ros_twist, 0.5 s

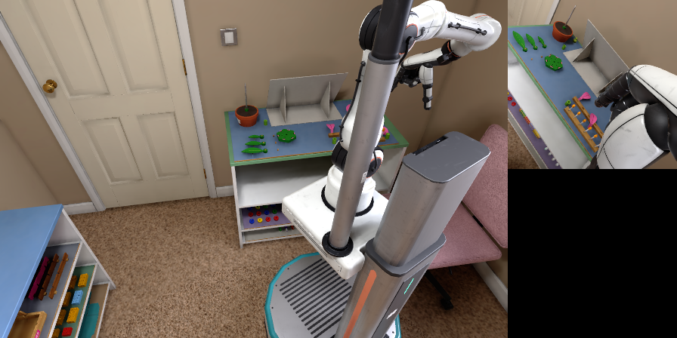R 190 -388 1181, 0 0 -100, 100 0 0, 97, tips 21 -16 175, 22 143 178, 9 62 105, -14 57 94, -30 55 85. Base. Camera -397 621 1766, 64 -37 -67, -53 -85 -4

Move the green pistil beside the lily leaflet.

twist: {linear: {x: 0.005, y: -0.003, z: -0.002}, angular: {x: 0.00, y: 0.00, z: 0.00}}
gripper: {position: 0.097}
thumb: {thumb_x: 0.000, thumb_y: 0.000, thumb_z: 0.000}
index: {index_x: 0.000, index_y: 0.000, index_z: 0.000}
middle: {middle_x: 0.000, middle_y: 0.000, middle_z: 0.000}
ring: {ring_x: 0.000, ring_y: 0.000, ring_z: 0.000}
little: {little_x: 0.000, little_y: 0.000, little_z: 0.000}
cmd_vel: {linear: {x: 0.237, y: -0.143}, angular: {z: 0.000}}
